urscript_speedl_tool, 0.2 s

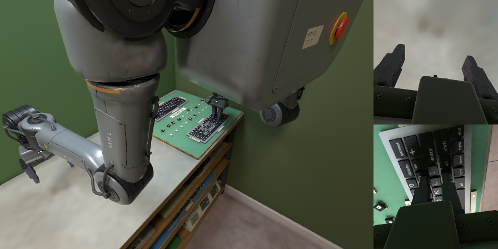R 167 570 866, 0 100 0, 81 0 -59, 22. L -452 502 430, 0 100 0, 76 0 65, 94. Base. Camera 606, 0 58 81, 100 0 0

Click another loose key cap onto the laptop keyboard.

speedl(in_tool([0.000, -0.004, -0.006, 0.00, 0.00, 0.00]), a=5) # right
rq_move(174) # right
speedl(in_tool([0.000, 0.000, 0.000, 0.00, 0.00, 0.00]), a=5) # left
rq_move(0) # left
set_base([0.000, 0.000, 0.00])
